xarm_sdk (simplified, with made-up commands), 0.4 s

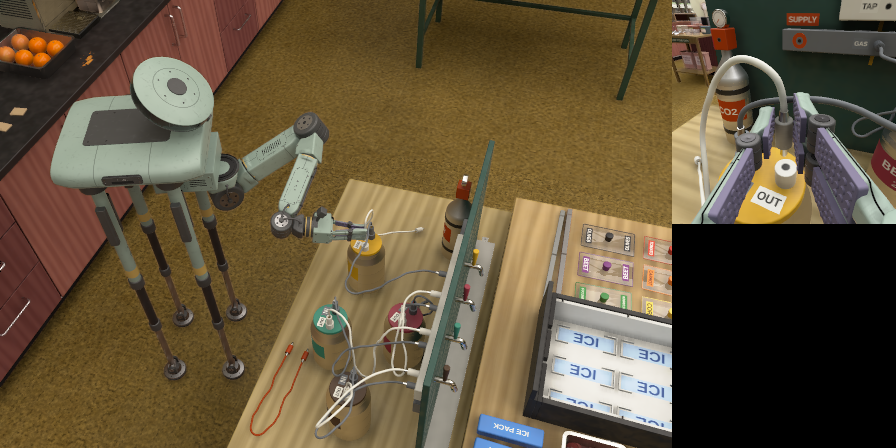R 675 -264 288, 99 -6 -12, -6 -100 0, 16. Base. Camera 603 -1601 1822, 0 67 -75, 100 -4 -4
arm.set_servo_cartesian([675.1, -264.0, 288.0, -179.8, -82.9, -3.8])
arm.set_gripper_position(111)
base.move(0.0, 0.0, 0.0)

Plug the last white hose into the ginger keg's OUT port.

arm.set_servo_cartesian([675.4, -264.9, 283.5, -179.5, -82.9, -4.0])
arm.set_gripper_position(1)
